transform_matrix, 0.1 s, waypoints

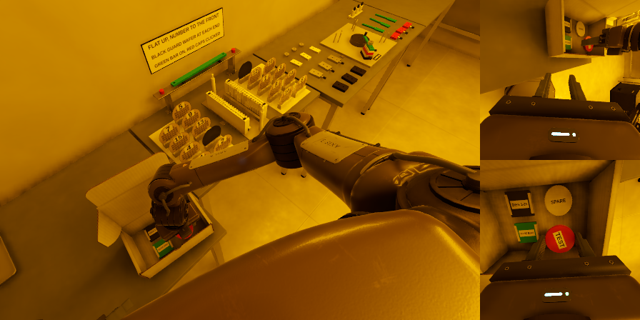R 401 18 60, 12 1 -99, 16 -99 1, 58. L 260 211 136, 42 -52 -74, 0 -82 57, 35. Base. Camera 118 -28 797, 48 -26 -83, -47 -88 0
right matrix: 0.979 0.162 0.120 0.401 0.162 -0.987 0.009 0.018 0.120 0.011 -0.993 0.060; gripper: 0.058
left matrix: 0.906 -0.001 0.423 0.260 0.241 -0.821 -0.518 0.211 0.347 0.571 -0.744 0.136; gripper: 0.035
base: 0.000 0.000 0.000

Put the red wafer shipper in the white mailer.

right matrix: 0.979 0.162 0.126 0.405 0.161 -0.987 0.017 0.015 0.127 0.004 -0.992 0.019; gripper: 0.054
left matrix: 0.906 -0.001 0.423 0.259 0.240 -0.822 -0.517 0.209 0.348 0.569 -0.745 0.137
base: 0.000 0.000 0.001
